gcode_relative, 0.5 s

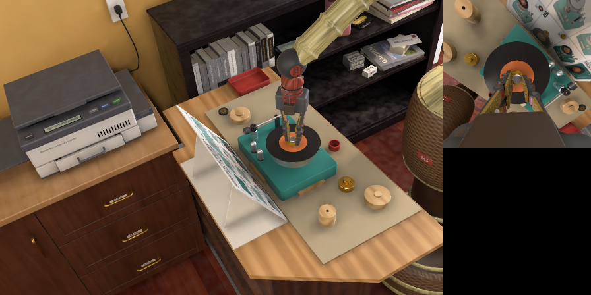R 595 -231 170, 1 0 -100, 59 -80 1, 22. Camera 1277 581 1207, -33 -63 -71, -81 57 -13

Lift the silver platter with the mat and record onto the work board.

G91 G1 X9.4 Y30.4 Z10.8 A0.0 B0.0 C0.0 S11.5
